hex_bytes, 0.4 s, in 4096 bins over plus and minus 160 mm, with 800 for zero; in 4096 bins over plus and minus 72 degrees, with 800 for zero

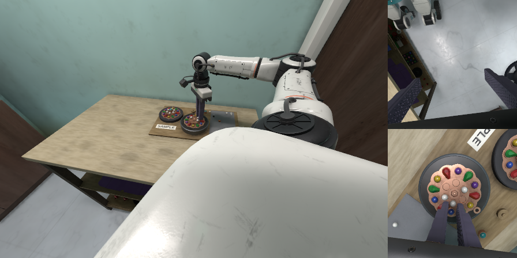R 31 409 541, 0 100 0, -37 0 93, 17. L -453 28 -183, 0 100 0, -49 0 -87, 128. Base. Head -61 43. Camera 483, 0 68 73, 100 0 0

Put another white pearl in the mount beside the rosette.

79F8107628027FF7F8D8A800800800800800800000800800800800800
